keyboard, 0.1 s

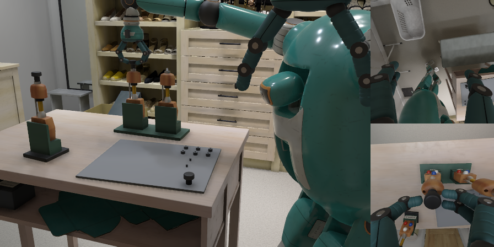R -202 196 1349, -1 100 0, 95 1 -31, 33, tips 0 -26 130, 12 24 130, -12 24 131. L 142 85 417, 1 100 0, -87 1 49, 126, tips 0 75 145, 12 -74 147, -12 -74 147. Base. Camera 466, 0 31 95, 100 0 0

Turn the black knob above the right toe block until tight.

R> x8 thumb 0 2 0 index 0 -2 1 middle 0 -3 0
